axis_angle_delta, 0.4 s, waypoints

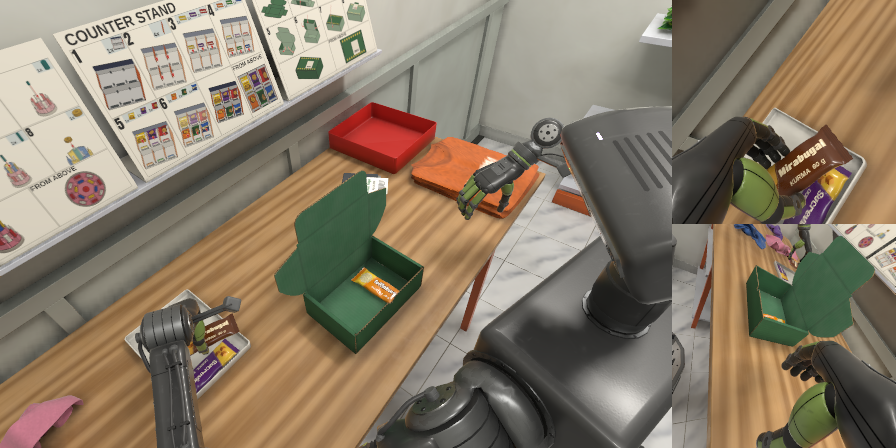R 386 -292 143, 4 10 -99, 32 94 10, 80, tips 15 -1 124, 21 94 125, 4 94 125, -13 95 122, -28 96 107. L 514 418 101, 0 1 -100, -99 15 0, 47, tips 15 -15 124, 21 -77 125, 4 -77 126, -12 -74 121, -27 -73 109. Base. Camera -14 388 816, 61 -38 -70, -57 -82 -6

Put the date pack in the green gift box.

right position: 0.0 0.0 0.0; gripper: 8.0; thumb: 0.0 0.0 0.0; middle: 0.0 -0.1 0.0; ring: 0.0 -0.1 0.0
left position: -6.3 -5.1 1.8; rotation: 0.00 0.01 -1.00 30.4; gripper: 3.2; thumb: 0.0 -1.8 -0.3; index: 0.0 1.1 -0.2; middle: 0.0 0.7 -0.1; ring: 0.0 0.2 0.0; little: 0.0 0.0 0.0
